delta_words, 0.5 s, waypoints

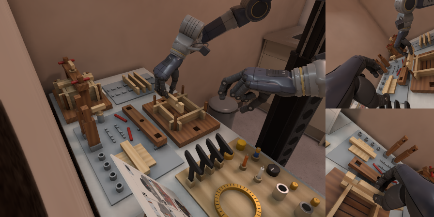R 19 400 638, 4 100 4, -84 6 -55, 7, tips 15 35 124, 23 57 126, 6 57 125, -10 42 56, -22 41 51. L 184 294 430, -43 88 20, 80 47 -37, 46, tips 15 -16 124, 24 -78 125, 6 -78 125, -10 -40 66, -22 -39 60. Base. Camera 549, 0 59 81, 100 0 0

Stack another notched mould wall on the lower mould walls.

R left 1 down 9 away 1 cw 1 close 7t502520493i498489496m499492496r500500500l500501500 L right 0 open 1t500500500i500500500m500500500r500500499l500500500 B500500500
